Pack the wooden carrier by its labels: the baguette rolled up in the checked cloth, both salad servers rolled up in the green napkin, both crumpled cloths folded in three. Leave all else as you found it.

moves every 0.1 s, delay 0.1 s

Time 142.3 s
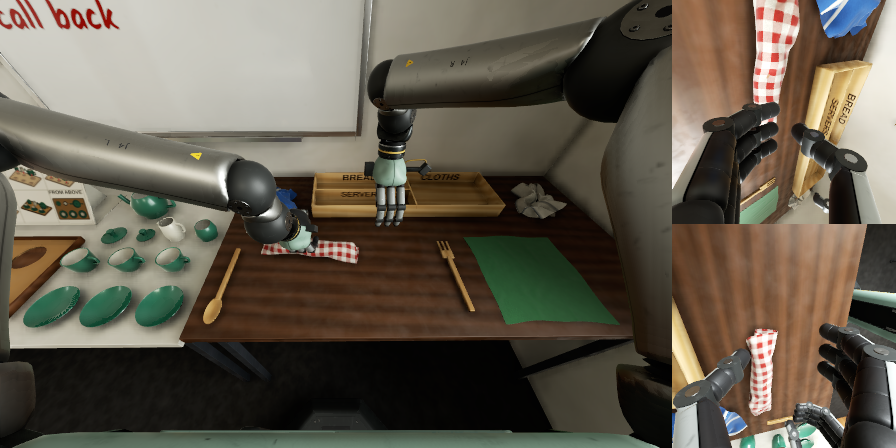C546 R533601359500598480505480402074t500454645i523545647m500545646r477545647e570510309 L482612350514580558500442581016t500518645i523485646m500484646r477485646e404522306 E500546

R495502498503502500500 L480489495492494501500t500509500i500491500r500491500
R494503498503502499500 L480490495492493502500
R494503497503502500500 L480491494492493502500
R493503497503502500500t500497500i500503500m500503500r500503500 L480492494493494501500e491494491
R493503497502501500500 L480494494493494501500e491495491
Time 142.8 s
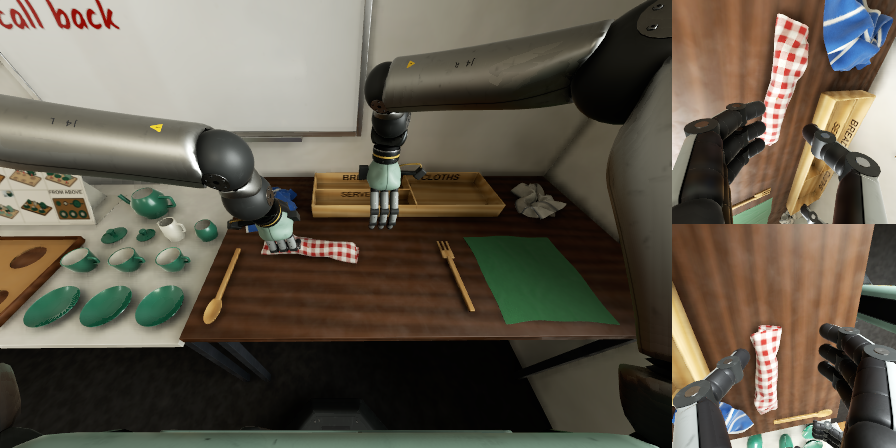C546 R530602359500599485501485401074t500453645i523545647m500545646r477545647e573511309 L470607347506588546491454589039t500529645i523472646m500473646r477472646e398519300 E500546

R491503498502500500500 L480495494492494501500
R491503498502500500500 L480496494492494501500m500499500e493496492
R491503498502500500500 L480497495493491500500t500504500i500496500m500495500r500496500e495495493
R491504497502500500500 L481498494495487498500t500505500i500495500r500495500e493498493
R490504497502500500500 L480499494496484497500e492498492
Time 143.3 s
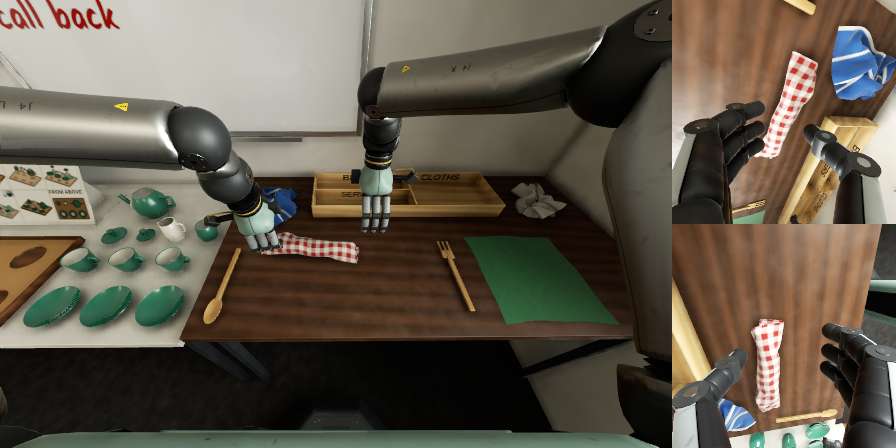C546 R525604358500599489500489401079t500451645i523548647m500548646r477548647e572512310 L459605345500594534480467592041t500530645i523471646m500471646r477471646e393516295 E500546

R488504497502500500500 L480499494496483497500e493495491
R488505497502500500500 L480499493496483497500m500499500e493496490
R488505497502500500500 L481499493496483496500e491500491
R487505498 L481499494496483496500
R486505498502500501500 L480499494496483496500
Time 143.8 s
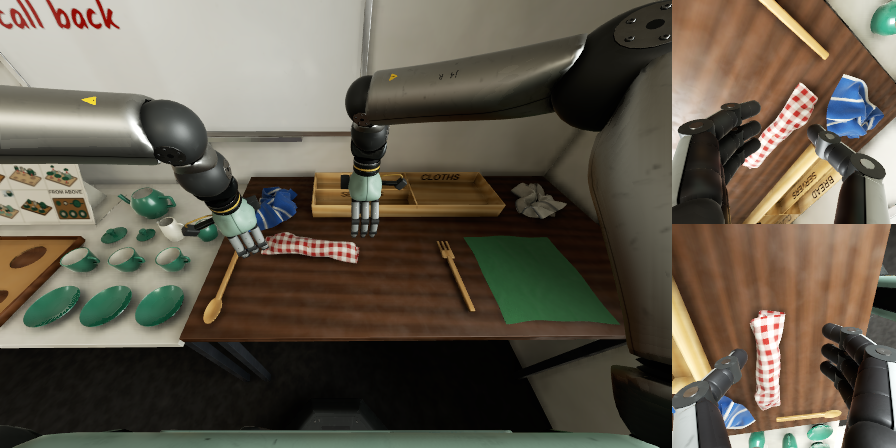C546 R519607358500600492500492400079t500451645i523548647m500548646r477548647e569513311 L448605341497596526451476584049t500534645i523467646m500468646r477467646e388514289 E500546

R486506497502500501500 L480500493496483497500
R486505497502500500500 L481500493496483497500
R485506497502500500500 L481499494496483497500e491502491
R485506497502500500500 L481499494496483496500e493497488
R484506497502500500500 L481498494496483496500e493498488
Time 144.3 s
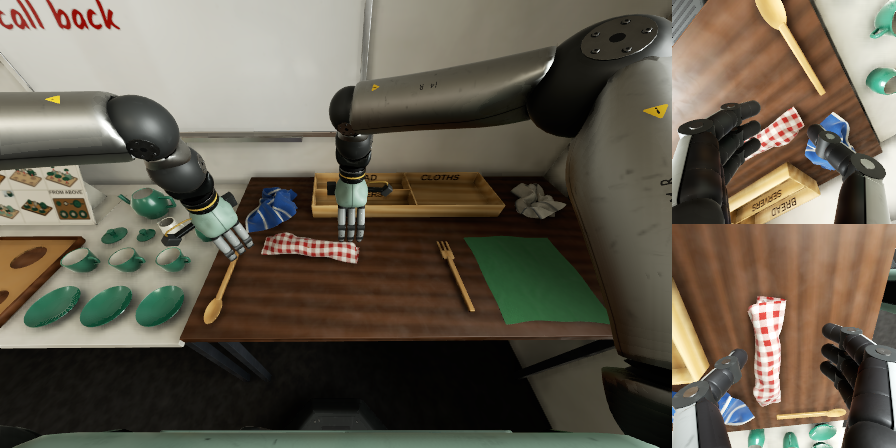C546 R511611357500600496500496400079t500451645i523548647m500548646r477548647e565515312 L437605338497598518425486565049t500534645i523467646m500467646r477467646e381517284 E500546

R483506497502500500500 L481499493496483497500e491503490
R483506497502500500500 L481499493496483497500e491506492
R483507497502500500500 L481499493496483496500e490508491
R487505498502500501500 L487499495497487497500
L495499497
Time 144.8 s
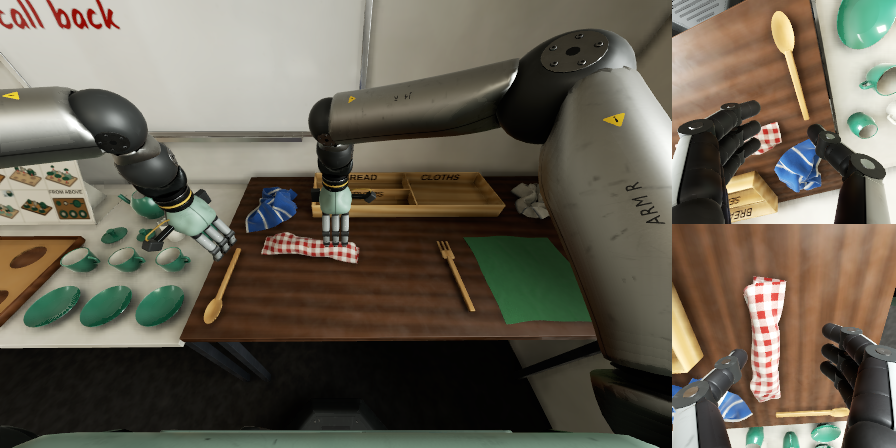C546 R500615356501600499500499400079t500451645i523548647m500548646r477548647e557518314 L425605335500600509407497536049t500534645i523467646m500467646r477467646e375520276 E500546

hold
hold
R501499499
hold
R498501500
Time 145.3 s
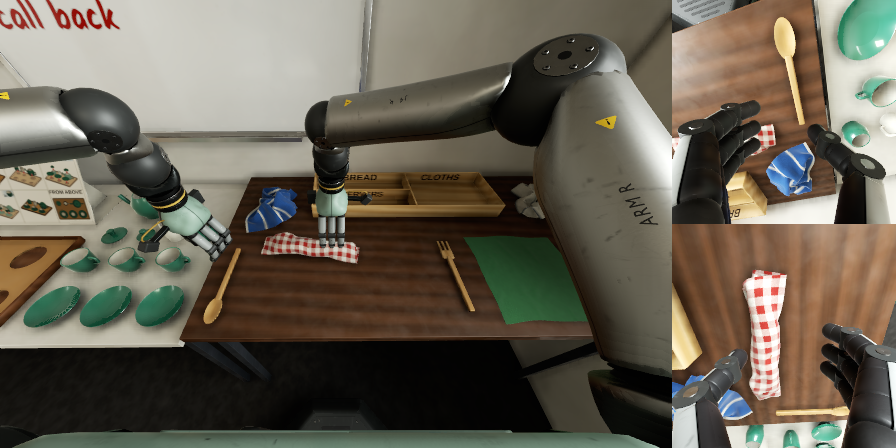C546 R500615356500600500500500400079t500451645i523548647m500548646r477548647e557518314 L425605335500600509406497534049t500534645i523467646m500467646r477467646e374520276 E500546

R490506505500501500500
R483510510499502500500 L501499499
R479513513499502500500
R479513513499503500500
R481512511499503500500
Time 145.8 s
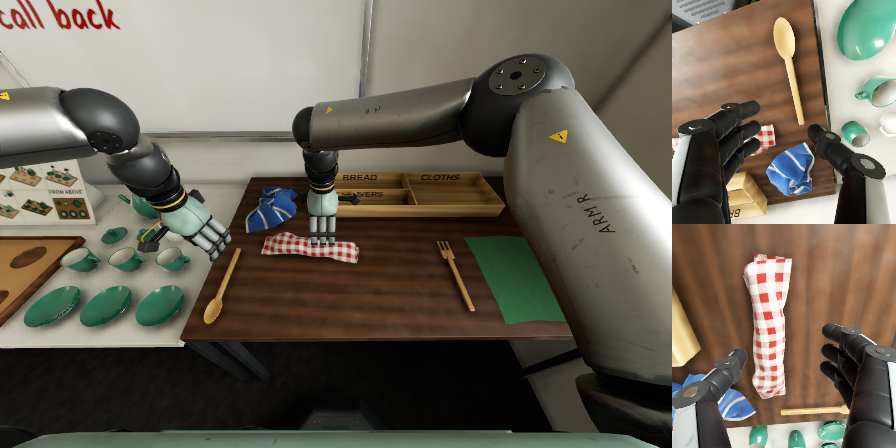C546 R493619361500600499498499400079t500451645i523548647m500548646r477548647e548523315 L425605335500600509406497534049t500534645i523467646m500467646r477467646e375520276 E500546

R483512510499502500500
R484512509500502500500
R486513508500503501500
R489512506499503501500
R491513505499502500500
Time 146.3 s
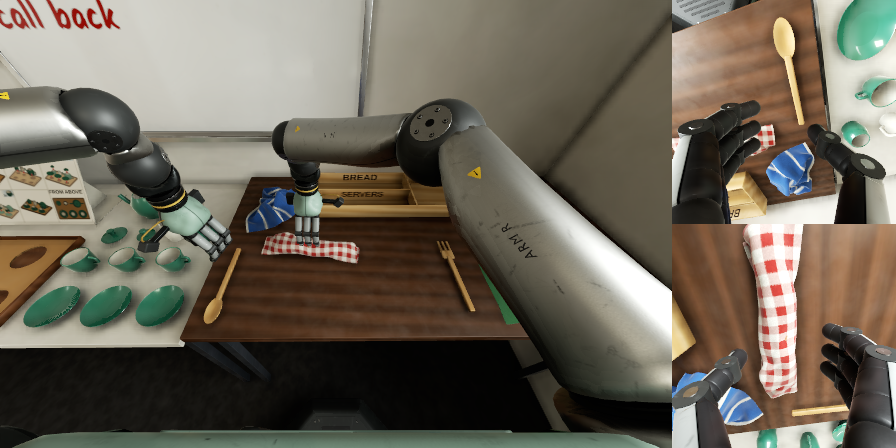C546 R483626367500600496493496400079t500451645i523548647m500548646r477548647e533533314 L425605335500600509406497534049t500534645i523467646m500467646r477467646e375520276 E500546

R493513504500502500500
R496512502500502500500
R499512500
R500513499
R500513499
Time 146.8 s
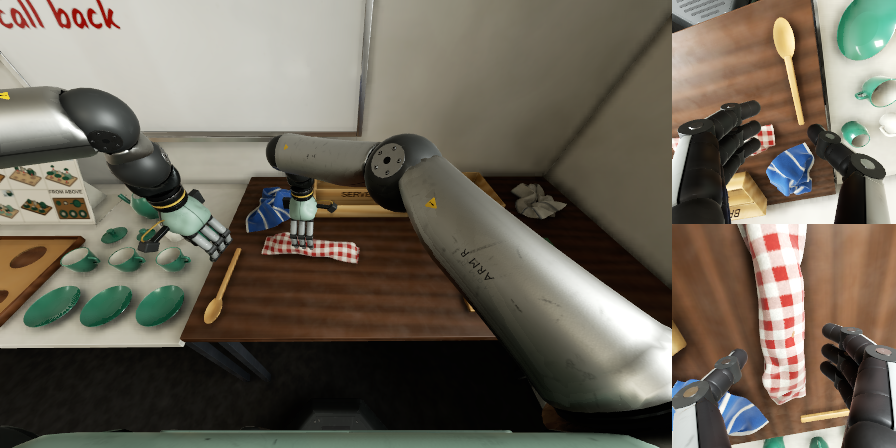C546 R480634369500600495489495401079t500451645i523548647m500548646r477548647e524542312 L425605335500600509406497534049t500534645i523467646m500467646r477467646e375520276 E500546

R500513499
R501512499
R501512499
R501513498
R501513498e498506500
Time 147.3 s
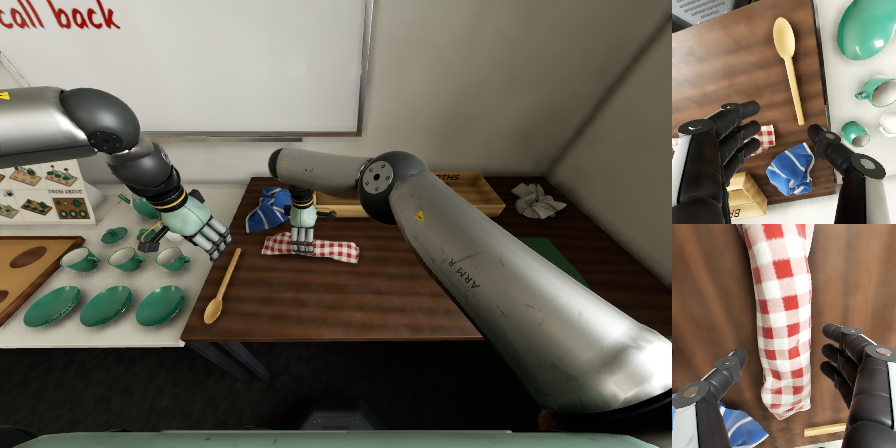C546 R479641369500600495489495401079t500451645i523548647m500548646r477548647e522547312 L425605335500600509406497534049t500534645i523467646m500467646r477467646e375520276 E500546

R501513499e499499500
R502511498e500497500
hold
R502501498
hold
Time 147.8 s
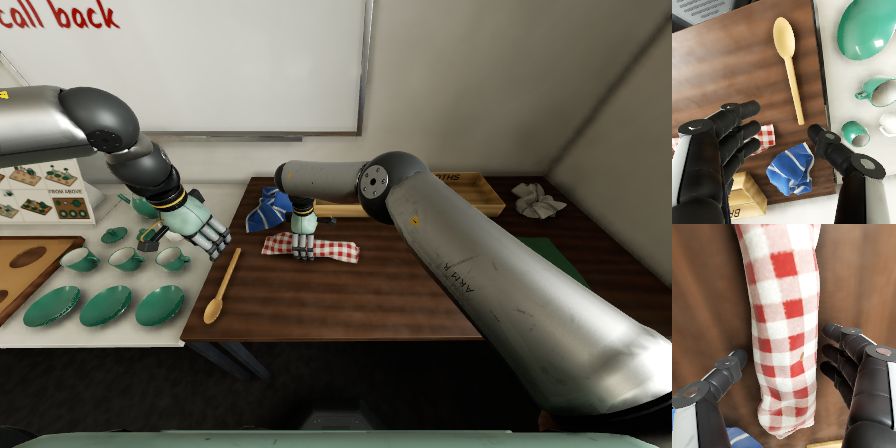C546 R479647369500600495489495401079t500451645i523548647m500548646r477548647e522547312 L425605335500600509406497534049t500534645i523467646m500467646r477467646e375519276 E500546

hold
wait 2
R502499499
R503499499
hold
hold
